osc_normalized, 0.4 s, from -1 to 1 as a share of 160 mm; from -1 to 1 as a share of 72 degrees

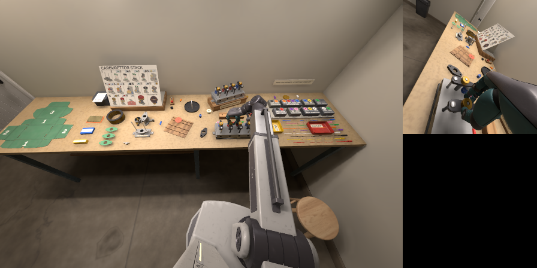R 648 205 975, -1 0 -100, 10 99 -1, 17, tips 15 31 121, 24 63 123, 6 63 123, -9 30 74, -17 31 65. Base. Camera 22 196 1678, 54 19 -82, 34 -94 0

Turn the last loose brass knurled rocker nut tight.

[0.001, 0.002, -0.005, -0.004, 0.008, -0.624, 0.95, 0.000, 0.000, 0.000, 0.002, -0.009, -0.002, 0.000, 0.000, 0.000, 0.001, -0.007, -0.027, -0.002, -0.007, -0.026, 0.000, 0.000, 0.000]
